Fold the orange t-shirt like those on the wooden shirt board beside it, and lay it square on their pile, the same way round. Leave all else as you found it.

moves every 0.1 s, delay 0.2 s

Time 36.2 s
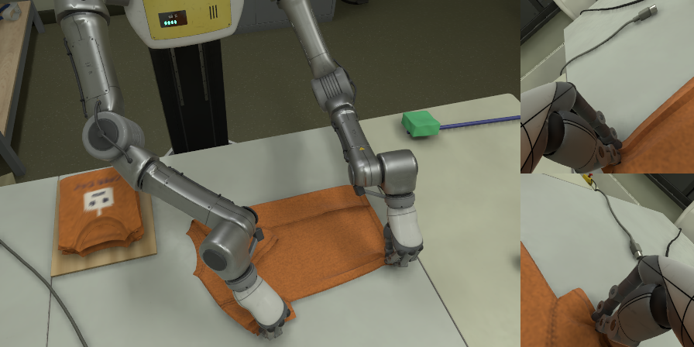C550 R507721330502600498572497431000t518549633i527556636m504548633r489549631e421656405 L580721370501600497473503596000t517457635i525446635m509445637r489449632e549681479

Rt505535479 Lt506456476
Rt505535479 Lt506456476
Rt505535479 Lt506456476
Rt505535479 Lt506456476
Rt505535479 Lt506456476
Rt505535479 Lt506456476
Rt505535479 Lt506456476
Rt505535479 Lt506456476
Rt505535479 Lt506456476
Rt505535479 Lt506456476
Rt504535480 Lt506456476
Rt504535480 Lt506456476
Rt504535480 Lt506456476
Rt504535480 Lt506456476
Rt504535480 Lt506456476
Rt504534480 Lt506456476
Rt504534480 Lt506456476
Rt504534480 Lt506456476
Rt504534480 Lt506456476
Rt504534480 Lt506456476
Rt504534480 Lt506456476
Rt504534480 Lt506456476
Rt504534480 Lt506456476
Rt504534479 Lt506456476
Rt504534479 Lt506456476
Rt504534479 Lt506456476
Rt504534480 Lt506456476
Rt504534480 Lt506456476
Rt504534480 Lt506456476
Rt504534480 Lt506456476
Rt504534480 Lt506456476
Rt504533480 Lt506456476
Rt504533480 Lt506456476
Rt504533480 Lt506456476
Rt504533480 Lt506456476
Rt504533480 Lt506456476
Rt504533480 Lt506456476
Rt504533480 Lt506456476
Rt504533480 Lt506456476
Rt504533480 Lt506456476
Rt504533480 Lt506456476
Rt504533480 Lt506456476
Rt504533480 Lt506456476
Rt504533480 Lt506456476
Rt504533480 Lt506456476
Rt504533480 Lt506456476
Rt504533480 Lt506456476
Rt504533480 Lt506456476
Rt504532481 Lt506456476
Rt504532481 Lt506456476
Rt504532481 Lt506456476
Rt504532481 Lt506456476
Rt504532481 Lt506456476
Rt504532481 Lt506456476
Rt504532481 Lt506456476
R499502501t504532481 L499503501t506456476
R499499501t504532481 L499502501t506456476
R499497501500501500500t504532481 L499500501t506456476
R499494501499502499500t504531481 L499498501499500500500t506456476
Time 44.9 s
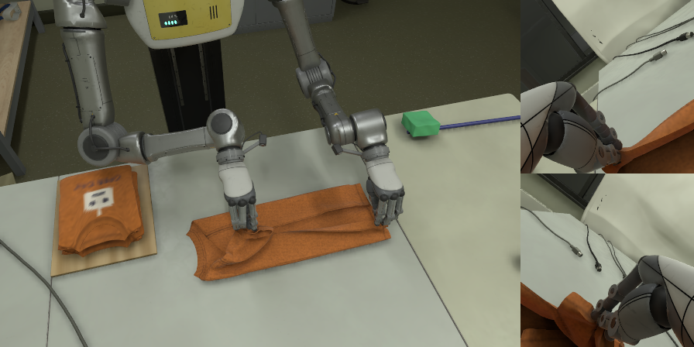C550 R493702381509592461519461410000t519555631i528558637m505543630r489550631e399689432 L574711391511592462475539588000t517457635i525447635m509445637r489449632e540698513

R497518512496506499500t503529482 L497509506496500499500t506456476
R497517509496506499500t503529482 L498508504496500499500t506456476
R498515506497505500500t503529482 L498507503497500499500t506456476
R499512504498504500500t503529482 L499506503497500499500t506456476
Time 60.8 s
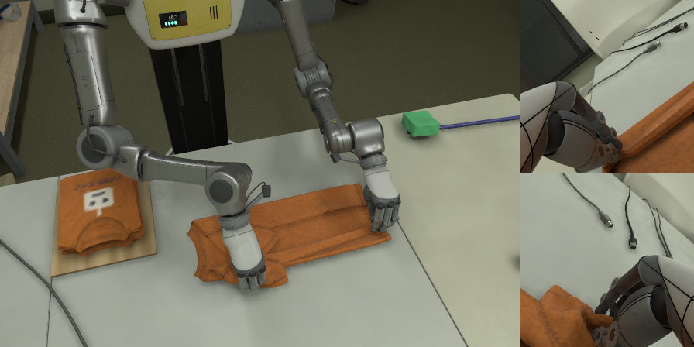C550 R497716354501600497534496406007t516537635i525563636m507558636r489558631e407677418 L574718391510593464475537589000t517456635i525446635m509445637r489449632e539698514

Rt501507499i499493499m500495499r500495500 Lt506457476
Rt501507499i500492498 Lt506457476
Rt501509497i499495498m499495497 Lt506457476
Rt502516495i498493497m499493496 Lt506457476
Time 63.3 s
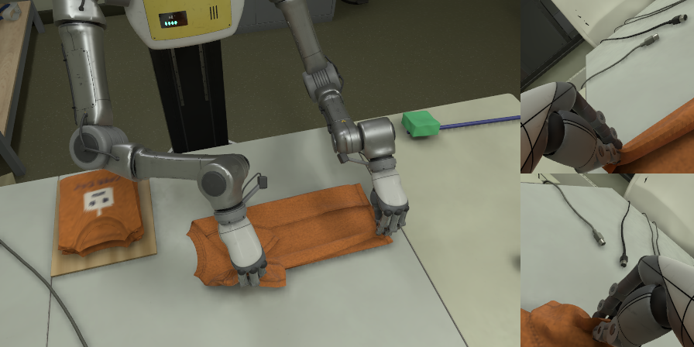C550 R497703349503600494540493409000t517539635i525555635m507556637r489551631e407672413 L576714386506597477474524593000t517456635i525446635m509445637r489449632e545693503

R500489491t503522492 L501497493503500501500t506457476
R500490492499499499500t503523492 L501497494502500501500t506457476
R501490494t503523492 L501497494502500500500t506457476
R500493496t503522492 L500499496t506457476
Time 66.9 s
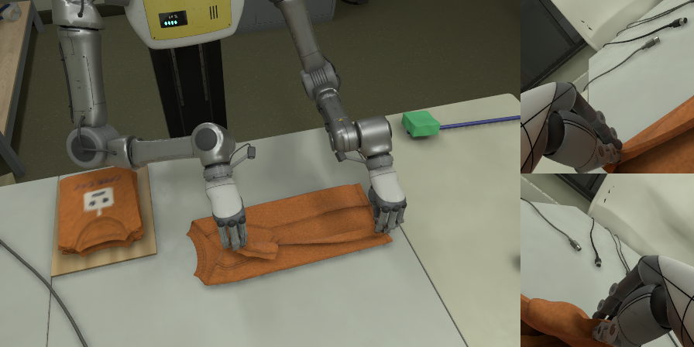C550 R488701368509595470525468408000t517539635i525555635m507556637r489551631e395687428 L575714388508596473475529592000t517456635i525446635m509445637r489449632e543695507

R495515517494503499500t503522492 L499502505496500499500t506457476
R496515516494503499500t503522492 L498503504496500499500t506457476
R496516514495503499500t503522492 L498504504497500499500t506457476
R496516512495504499500t503522492 L498503504497500499500t506457476
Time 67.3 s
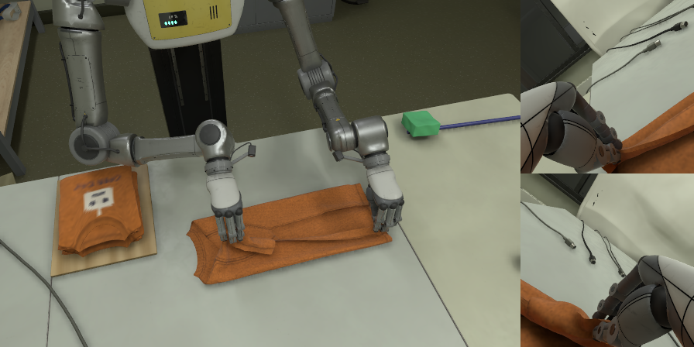C550 R486707376508591460518460410000t517540635i525555635m507556637r489551631e392691434 L575715389509594467475534591000t517456635i525446635m509445637r489449632e541697511

R497515510496503499500t503522492 L499502503497500499500t506457476
R498513509496502500500t503522492 L499502502497500499500t506457476
R498510507497502500500t503522492 L499502502t506457476
R498508505498502500500t503522492 L499502502498500500500t506457476
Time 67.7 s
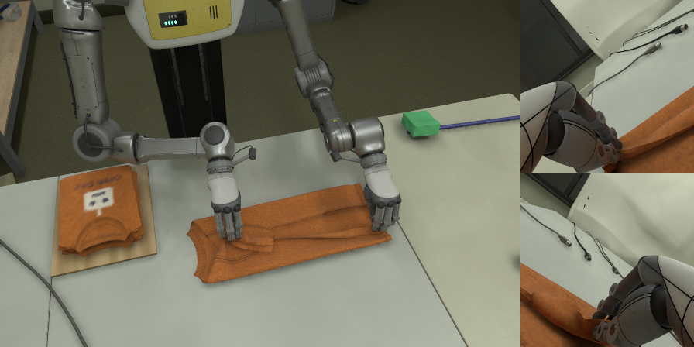C550 R485712380508589454514454412000t517540635i525555635m507556637r489551631e391694441 L574717391510593464476538589000t517456635i525446635m509445637r489449632e539698513

R498506503t503522492 Lt506457476
R499503502499500500500t503522492 Lt506457476
R499501501t503522492 Lt506457476
Rt503522492 L499499501t506457476
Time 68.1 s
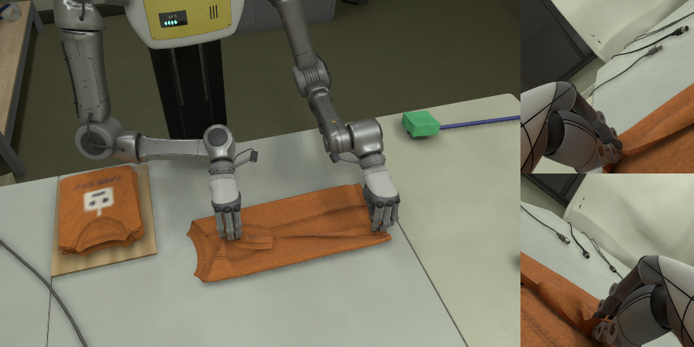C550 R484717382507587451512450414000t517540635i525555635m507556637r489551631e392695443 L574718391511591461476541588000t517456635i525446635m509445637r489449632e538699515

Rt503522492 Lt506457476
Rt503522492 Lt506457476
Rt502521492r500501500 L499499501501500500500t506458477i494521489r500499500
R499499501501500500500t501512495i499498498m500498497r500508501e501498496 L499499502506500501500t503473486i497511494m498506495r500493500
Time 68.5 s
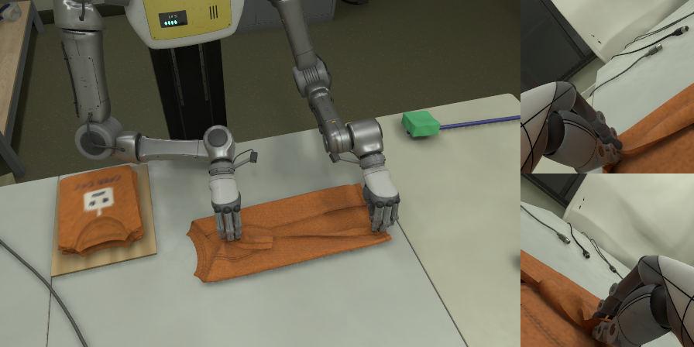C550 R484717382507587450512450414000t517540635i525555635m507556637r489551631e391695443 L574718391511591461476541588000t517456635i525446635m509445637r489449632e538699515

R499499501503500500500t499497498i500512500m500513500r500519502 L499499503511500503500t499500497i499491500m499488500r500483501
R499498500506500500500t498487499i499514500m500517499r500520500 L499499504513500503500t497517499i500482501m499485499r500480500
R499498501508500501500t497484500i499519500m499515499r500513499 L499499504514500503500t497521500i500479500m498485499
R499496501510500501500i500512500m500509499r500508499 L499497504514500503500i500485500m499488500r500491499
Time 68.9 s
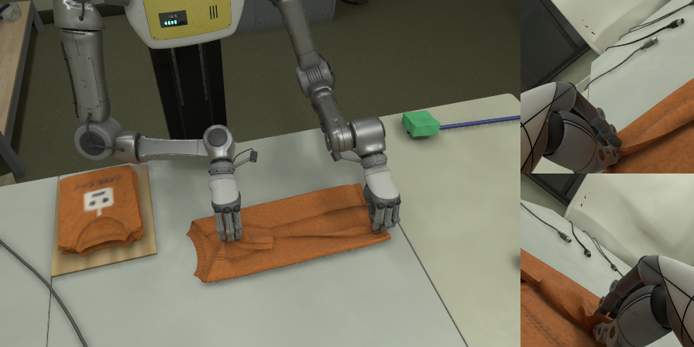C550 R484717383507587452512452413002t517541634i525559635m507560636r489560633e391695443 L574718392509594468475533591000t518456634i525443635m508442636r489441632e540697513

R499496501511500501500t499496500i500506500 L498497504514500504500t499506500i499495499m499494500
R499496500512500501500 L498497505514500504500r500497500
R499495499512500502500i500499500 L498496507514500504500t500499500i500501500
R500495499512501502500 L497496508514500504500
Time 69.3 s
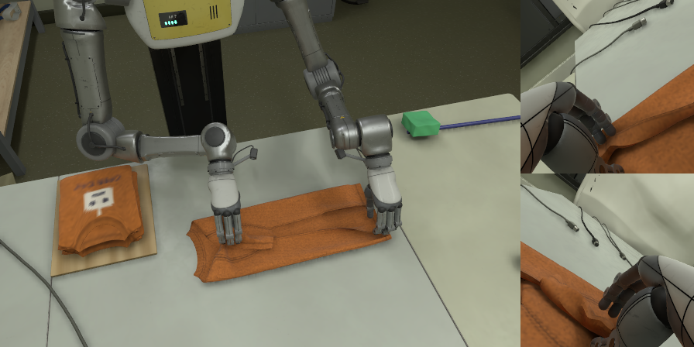C550 R484717383505593464513464408034t514525634i525576635m507575635r489575632e393695442 L574719394504599487474514596035t514475634i525423635m506425635r489425631e546694507

R500495499511501501500 L497496508513500503500
R500495498511501501500e511495490 L497497508510500502500
R501493497511501501500 L497497509508500502500
R502492497511501501500 L496498510506500502500
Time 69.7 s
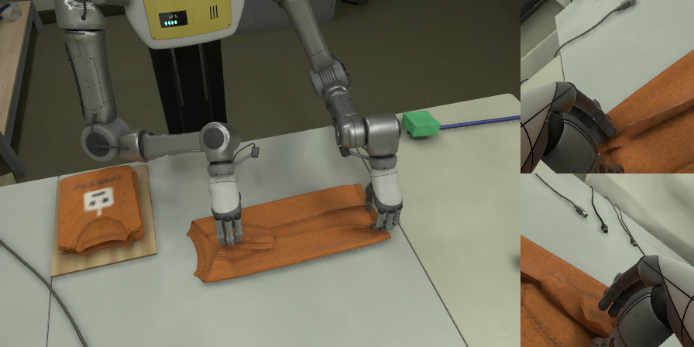C550 R484716383503598481513480403034t514525634i525575635m507576636r489576632e397694441 L573718398498600506473494596034t514475634i525424635m506424635r489424631e550690501

R502493497511501501500 L497497509506500501500
R502494496511501501500e511489483 L497498508506500501500
R503494496510502501500e508485477 L497498506505500501500
R503495496508503501500e507485479 L497499507503500501500
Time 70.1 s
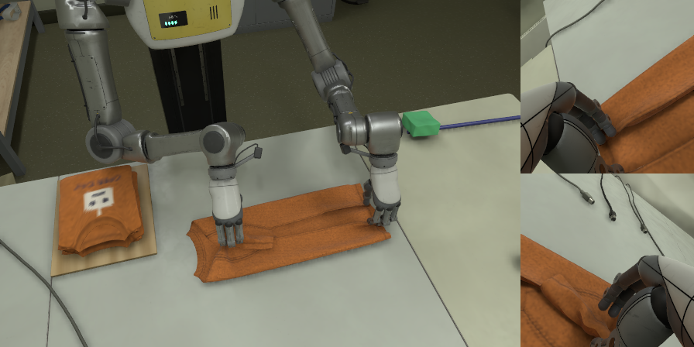C550 R485713382501600498511498401034t514525634i525575635m507576636r489576632e402692437 L571717402496599516474483595034t514475634i525424635m506424635r489424631e552689500

R504496497506503501500e508489485 L497499507
R505497497505503500500e509490488 L497499508
R507497497504504500500e510491489 L497498508
R508497497504504500500e511490489 L497496508
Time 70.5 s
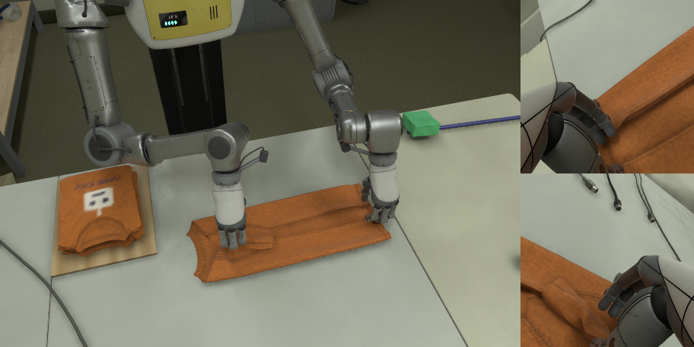C550 R487712381499600509507509401034t514525634i525575635m507576636r489576632e405687430 L571717405494598520474479594034t514475634i525424635m506424635r489424631e552689500

R509497497504504500500e512490489 L497495509
R510498497504504500500e512489489 L497493509
R511498497504504500500e512489490 L497492508
R510498498503504500500e511490491 L498489507
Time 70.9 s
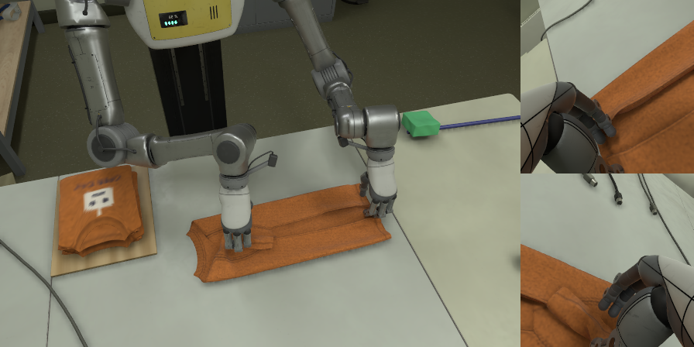C550 R491711380500599515502515401034t514525634i525575635m507576636r489576632e409683425 L570716408495598520474479594034t514475634i525424635m506424635r489424631e552690503

R508498498503503500500e509491491 L498487506
R506498499e505491491 L498485505
R503499499501501499500e502493493 L498486505
Re500495496 L498490503
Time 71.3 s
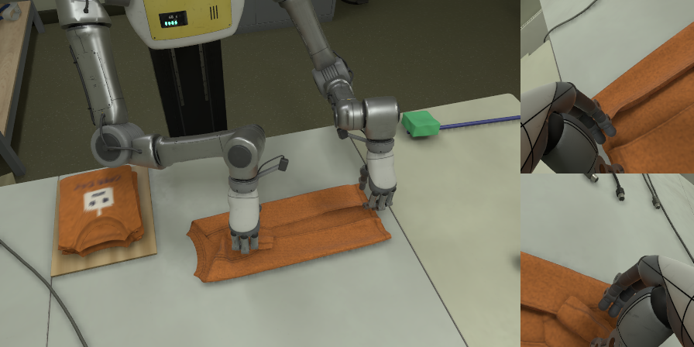C550 R495711379500598520497520402034t514525634i525575635m507576636r489576632e414679422 L569712411494598520474480594034t514475634i525424635m506424635r489424631e552690504

hold
R499499501500500500500
hold
R499499500
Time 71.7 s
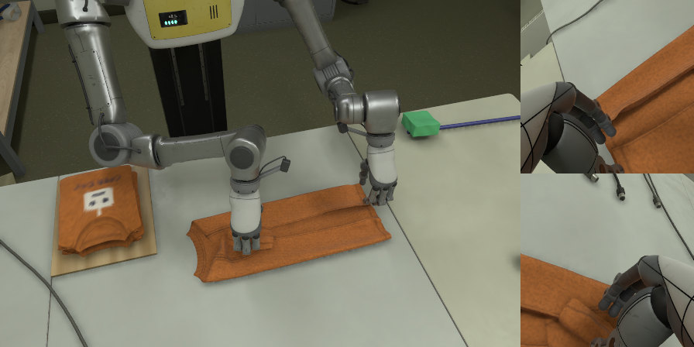C550 R496711379501598521496521402034t514525634i525575635m507576636r489576632e414677420 L569709412494598520474479594034t514475634i525424635m506424635r489424631e553689504

R499499498501500500500e500496495
R500500496502499500500e500493491
R501501493504499500500e500490489
R502503492506498499500e502488488
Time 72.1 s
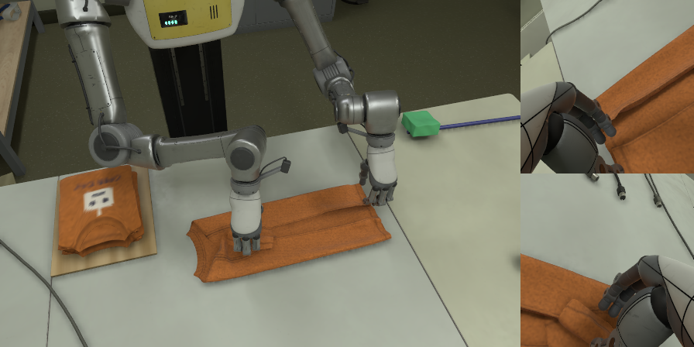C550 R496711379501598521496521402034t514525634i525575635m507576636r489576632e414677419 L569709412494598520474479594034t514475634i525424635m506424635r489424631e553690504

R501504492507498499500e501487488
R500505494507498499500e501488489 L499499501
R499506498507497500500e500491491
R499507500506497500500e500493493
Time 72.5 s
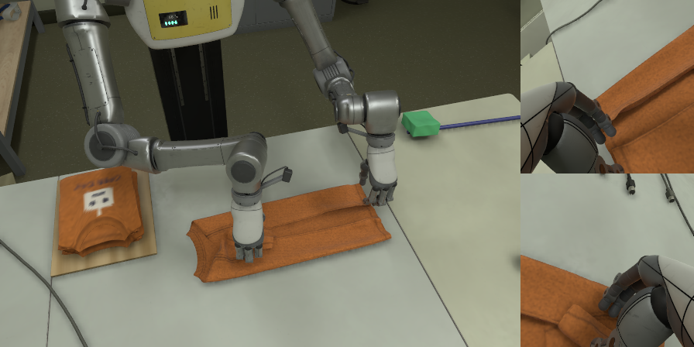C550 R497713375500595530499530405034t514525634i525575635m507576636r489576632e414672415 L569709412494598520474479594034t514475634i525424635m506424635r489424631e553690504

R499505501504498499500e500496496
R499503501502499499500
R498502503
R498500505
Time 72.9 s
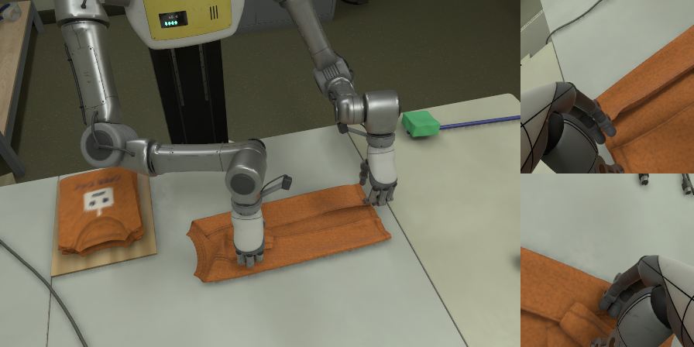C550 R497715375499593537502537407034t514525634i525575635m507576636r489576632e414669412 L569709412494598520474479594034t514475634i525424635m506424635r489424631e553690504

R498499508
R497499511
R497499515
R496499518
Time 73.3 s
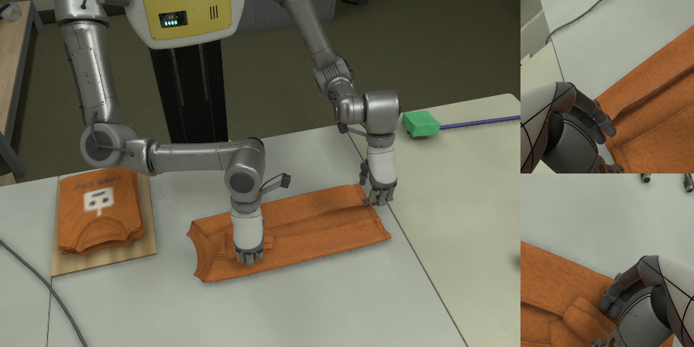C550 R497716378499593537502537407034t514525634i525575635m507576636r489576632e413670413 L569709412494598520474479594034t514475634i525424635m506424635r489424631e553690504

R496499520
R495500520
R495499519
R495500519
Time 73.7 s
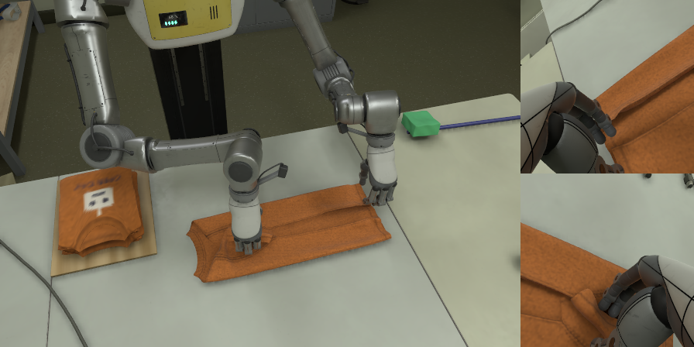C550 R496716385500593537502537407034t514525634i525575635m507576636r489576632e411674415 L569709412494598520474479594034t514475634i525424635m506424635r489424631e553690504

R496499519
R496500519
R495499518e496504503
R495498518
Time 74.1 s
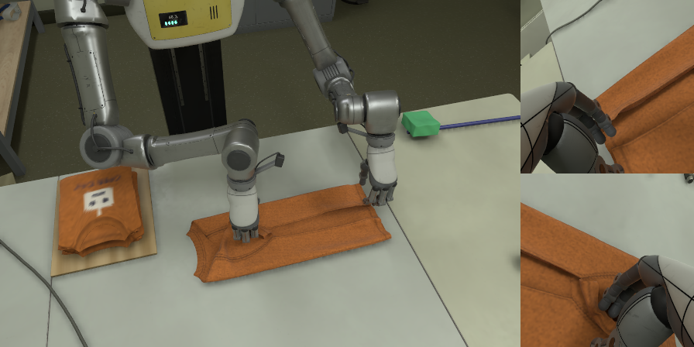C550 R494716393500593537502537407034t514525634i525575635m507576636r489576632e409677418 L569709412494598520474479594034t514475634i525424635m506424635r489424631e553690504

R494495518
R495492518500499500500
R495490514498498500500
R496490510496497500500
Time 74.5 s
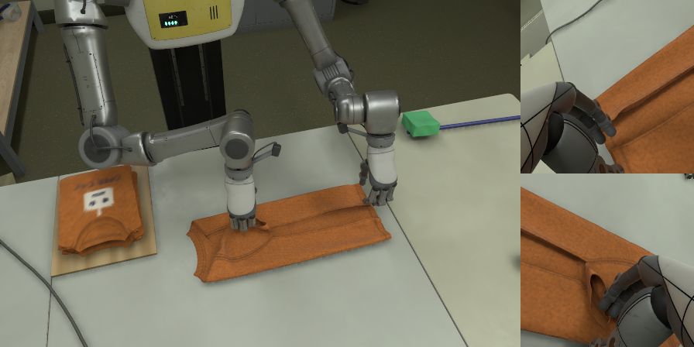C550 R492715400500593537502537407034t514525634i525575635m507576636r489576632e407680421 L569709412494598520474479594034t514475634i525424635m506424635r489424631e553690504

R496490508494496500500
R496489507494496500500
R495488505494496500500
R494488503494496500500
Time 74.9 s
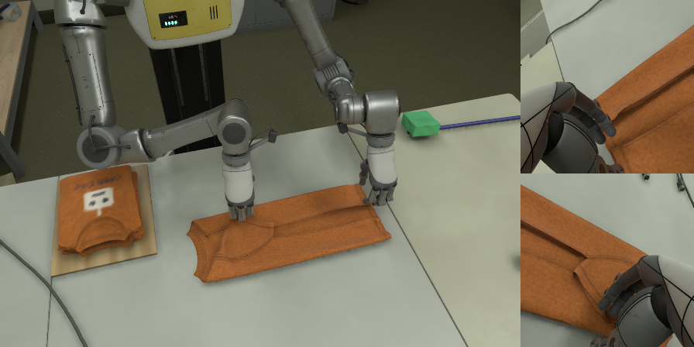C550 R491711404498595530507531405034t514525634i525575635m507576636r489576632e405680421 L569709412494598520474479594034t514475634i525424635m506424635r489424631e553690504

R495490502495497500500
R496492502496498499500
R497494501497498500500
R498496501
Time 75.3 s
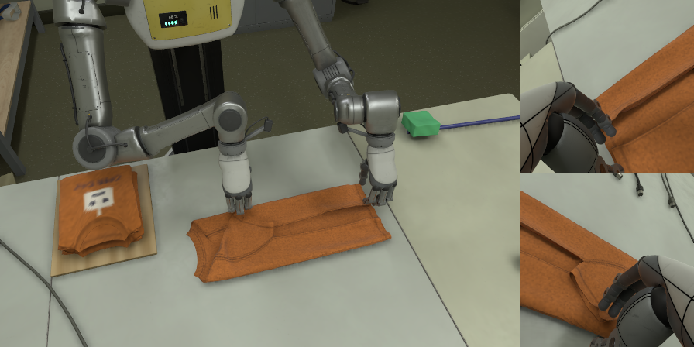C550 R489707404497597523511523403034t514525634i525575635m507576636r489576632e403680420 L569709412494598520474479594034t514475634i525424635m506424635r489424631e553690504

hold
R499499500
hold
hold
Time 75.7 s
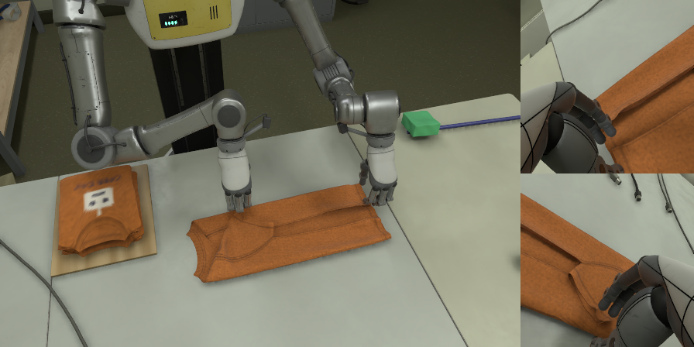C550 R489706404497598521513521403034t514525634i525575635m507576636r489576632e402679419 L569709412494598520474479594034t514475634i525424635m506424635r489424631e553690504

R500499501499499499500t500498500i500503500m500502500r500503500 L499498500500501500500t500502500i500497500m500497500r500497500
R501498502499498499500m500503500 L500498499500502500500t500503500
R503497503499496499500 L500497497499504500500
R505497503499494499500t500499500 L500497496498506500500
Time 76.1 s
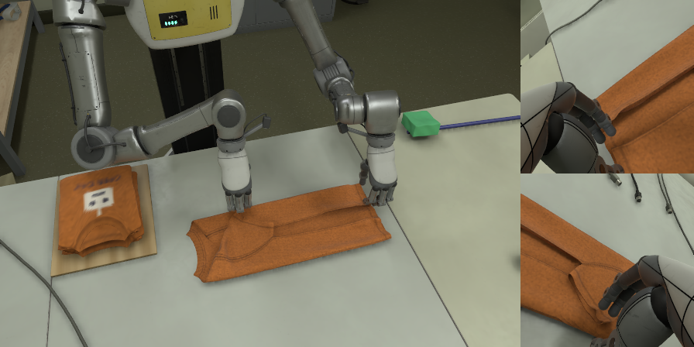C550 R489706404497598520513521403035t514525634i525576635m507576636r489577632e402679419 L569709412494598520474479594035t514475634i525424635m506424635r489423631e553690504

R508496504498492499500 L501496495498507500500
R510495505498490499500 L501496494498509500500
R513495506497488499500e504490491 L502495492498512500500
R516495507497486499500 L502495490497514500500
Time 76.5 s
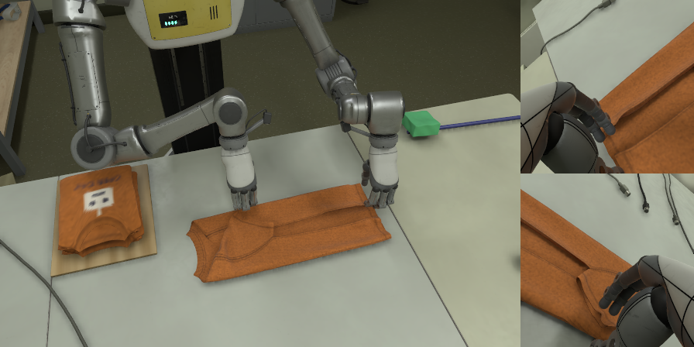C550 R492704405496598518523518404039t514523634i525578635m507579636r489579632e403678418 L569708410496598519483481597040t514477634i525421635m506422635r489421631e555689504

R518494507497484498500 L502494489497515500500
R518494508497483498500 L502495490496515501500
R518494508496482497500 L502495490496516501500
R519496509496482497500 L501496491496516501500
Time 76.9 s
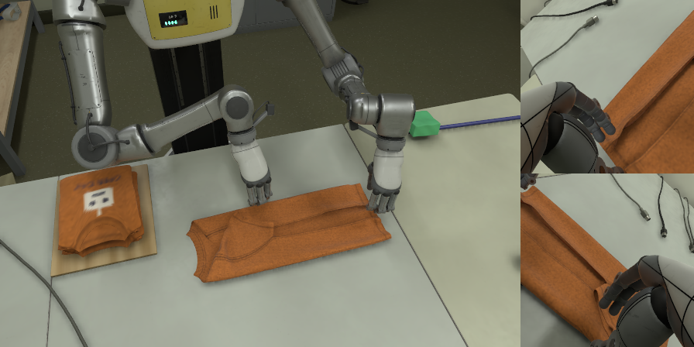C550 R499703408495599513543514411039t514523634i525578635m507579636r489579632e405674415 L571706405500599516503484599040t514477634i525421635m506421635r489421631e559685502

R520497508497483497500 L501495491496516500500
R520498508497484498500 L501497492497516500500
R520498507498484498500 L501497492497516500500
R520499507499485498500 L501498492497516501500
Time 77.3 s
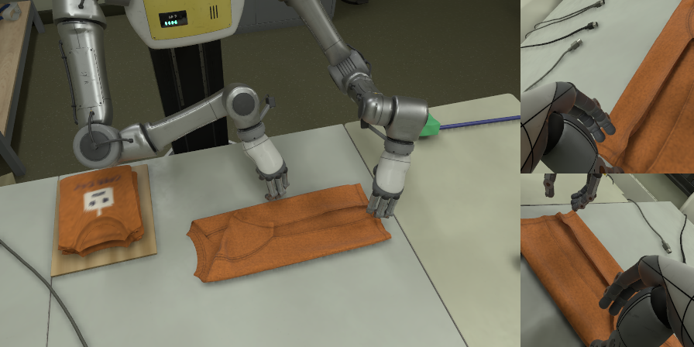C550 R506702411495600507562509422039t514523634i525578635m507579636r489579632e408671412 L572705401502599511523489597040t514477634i525421635m506421635r489421631e563681500

R521500507500485498500e510490494 L500499493497515501500
R522499507500485498500e511489493 L500499493497515501500
R522500505500486498500 L500499493498515501500
R522500505500486498500 L500500493499515502500
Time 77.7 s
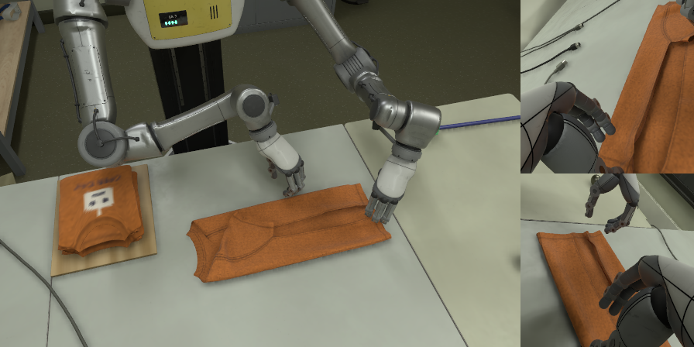C550 R516702414495600503579506439039t514523634i525578635m507579636r489579632e412668410 L573705397503600506547493588040t514477634i525421635m506421635r489421631e567677497

R522500505499485498500 L500500493498514502500
R523500505499485497500 L499501494498514502500
R523501504500485497500 L499502494498514501500
R523501504500486498500 L499502494499515501500
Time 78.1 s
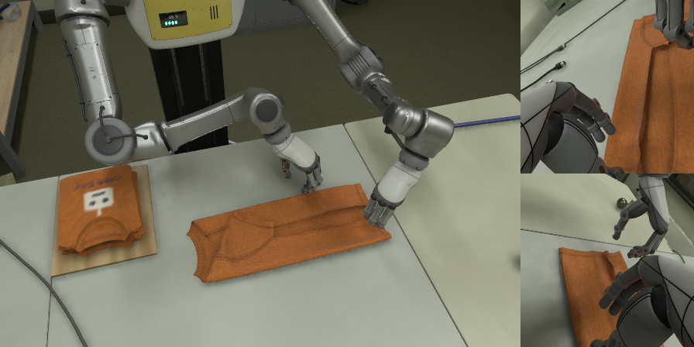C550 R526702416496600501590504457039t514523634i525578635m507579636r489579632e417664408 L573706394502600503565497576040t514477634i525421635m506421635r489421631e569673492

R523501504500486498500 L500502495499515501500
R523501504499485498500 L500502495499515502500
R523501504499485498500 L499503496499514502500
R523501504500486498500 L498502497498514501500
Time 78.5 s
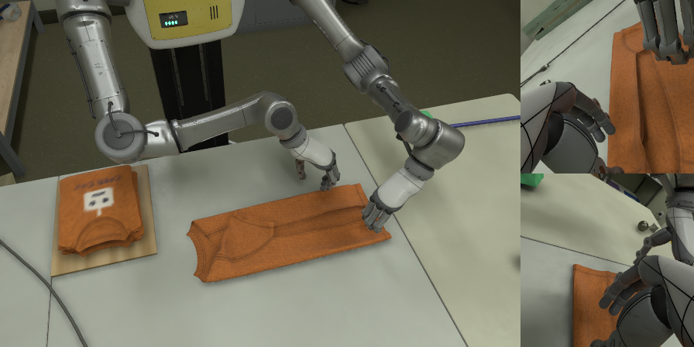C550 R536703417498600501597502477039t514523634i525578635m507579636r489579632e424660408 L573707391500600501580499561040t514477634i525421635m506421635r489421631e570669487

R523503504500487498500 L499502499498514501500
R523504505500488498500e522487502 L499502500499513501500
R523505504500488498500 L499502500500510501500
R523507503500488498500 L499502501500507500500
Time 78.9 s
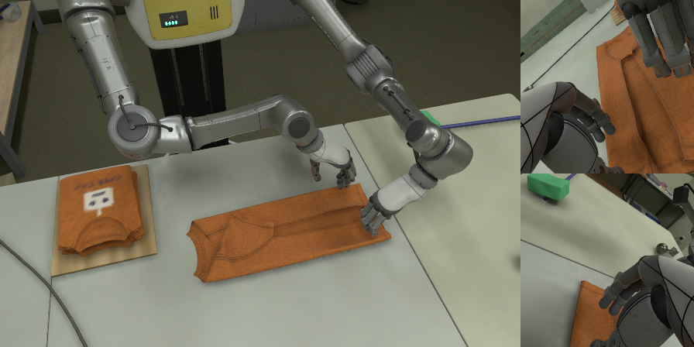C550 R546705419500600500600500497039t514523634i525578635m507579636r489579632e432655408 L573709390498600499590502543040t514477634i525421635m506421635r489421631e571665481

R522508503500489499500 L499501500500506500500
R521507503500490499500 L499502501500506499500
R518507503500491499500 L498502501500505499500
R515506503500492498500e521488508 L498501501500504500500
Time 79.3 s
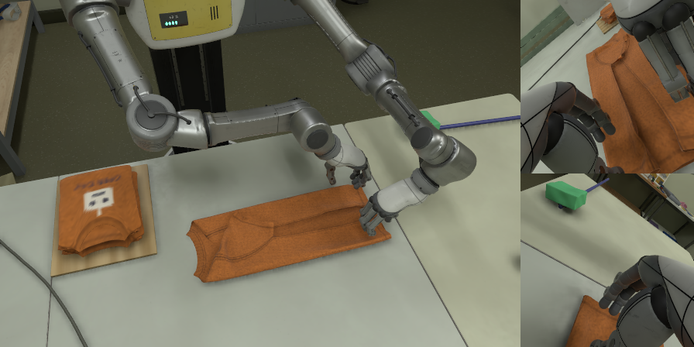C550 R556708420501600500599499514039t514523634i525578635m507579636r489579632e442650410 L573710390497600499594503533040t514477634i525421635m506421635r489421631e570662477

R511505502500494498500e518486505 L499500500500503500500
R509503501500496499500e516487505 L499500500500502500500
R506502502500497500500e513491506 L498500501
R503500501500498500500e509492504 L498499502500501500500
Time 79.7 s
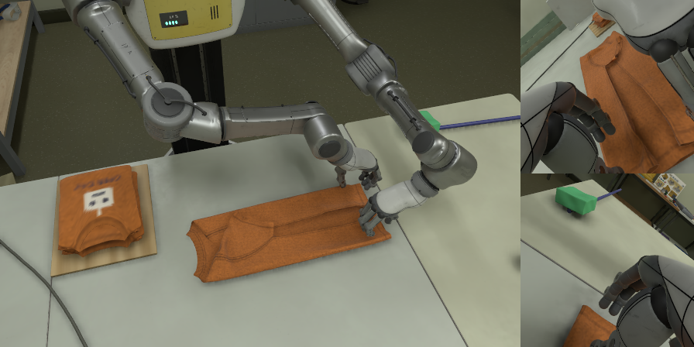C550 R562711421503600500597497524039t514523634i525578635m507579636r489579632e450645413 L573711390497600499596503528040t514477634i525421635m506421635r489421631e570661475

Re505495502
hold
hold
hold
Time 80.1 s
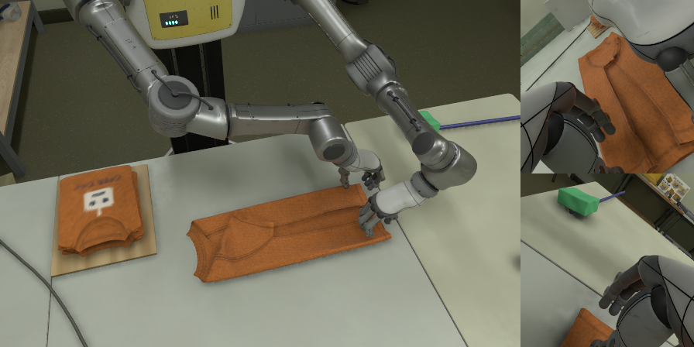C550 R564712421502600501596498526039t514523634i525578635m507579636r489579632e453642414 L573711390497600499596503527040t514477634i525421635m506421635r489421631e570661475

R498500501e503498501 L499500501
R498502502e503497501 L499501501
R498504501e504495501 L499504501
R498506501e505496502 L498506501
R498508501e505498503 L498509501
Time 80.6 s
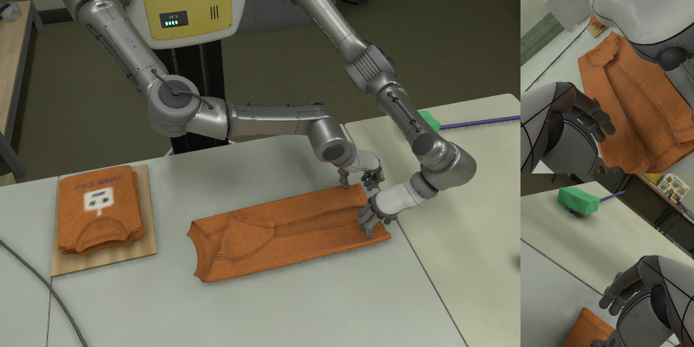C550 R564713421502600501596498526039t514523634i525578635m507579636r489579632e453641414 L573712390497600499596503527040t514477634i525421635m506421635r489421631e570661475

R498511502e505500505 L499511501
R498511501e505502506 L499511501
R498511501e506501506 L499511501
R498510501 L498510502
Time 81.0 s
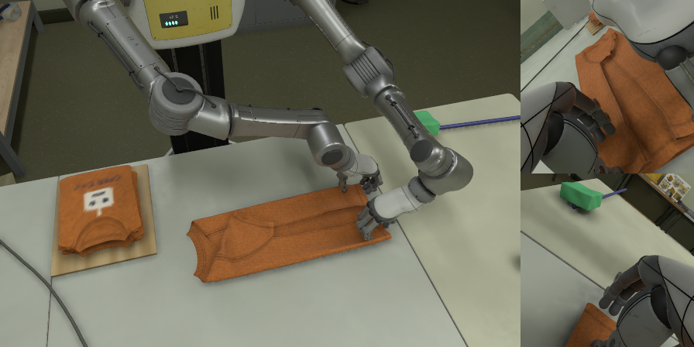C550 R564716421502600501596498526039t514523634i525578635m507579636r489579632e455640414 L573716390497600499596503527040t514477634i525421635m506421635r489421631e569662474

R498508501 L498508501
R498505501 L499505501
R498503501 L499502501
L499503501
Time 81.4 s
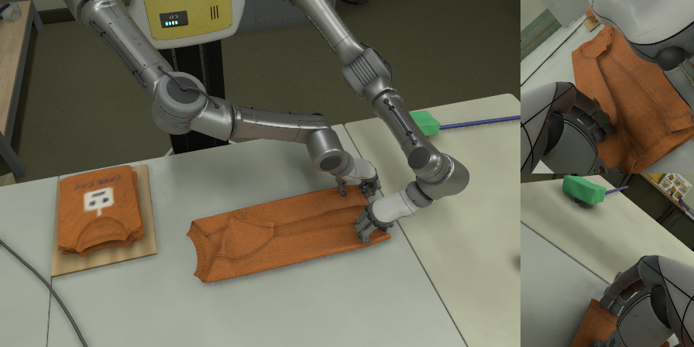C550 R564721421502600501596498526039t514523634i525578635m507579635r489579632e456641416 L573721390497600499596503527040t514477634i525421635m506422635r489421631e567662474

hold
Ri500501500m499500500 Lt500500501
hold
Rt500501500i500499500m500498500r500497500 Lt500499500i500502500m500501500r500502500
R497502500t501504500i500496500m500495500r500494500 L497503501t501496500i500505500m500505500r500505500
R496502500r500494500 L496503500t501495500r500505500
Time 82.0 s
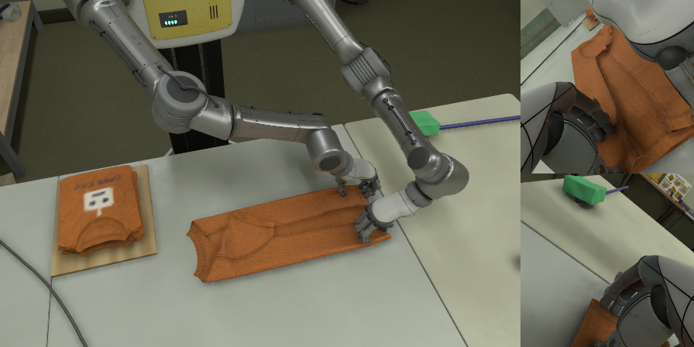C550 R564721421502600501596497526039t514523634i525578635m506579635r489579632e456641417 L573721390498600499596502527039t514477634i525421635m506422635r489421631e567662473

R495502500i500496500m500495500r500494500 L495502500i500505500m500505500r500505500
R495502500t501503500i500496500m500496500r500494500 L495502500t501495500i500505500m500505500r500505500
R495502500t500503500m500496500r500494500 L495503501t501495500i500505500m500505500r500505500
R494502500t500503500i500496500m500496500r500494499 L495503501i500505500m500505500r500505500
